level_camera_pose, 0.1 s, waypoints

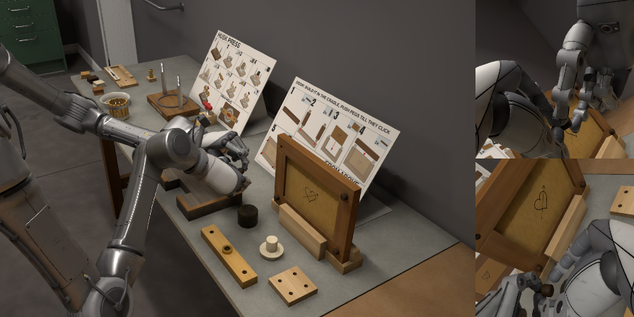R 3 625 926, 27 52 81, 73 44 -53, 12, tips 15 31 134, 16 72 136, 7 47 81, -11 43 72. L 18 629 945, 69 59 -43, -46 81 37, 0, tips 18 -41 122, 19 -61 123, 7 -48 70, -11 -45 62. Base. Camera 791, 0 53 85, 100 0 0
R501656482527552581573544447012t500500500i500500500m500500500r500500500 L504657486569559457454581537000t500500500i500500500m500500500r500500500 B500500500

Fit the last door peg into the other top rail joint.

R501656481528552581572544447011i500497500 L504657486568560457453580537000t500497499i500504499r500501501 B501499500
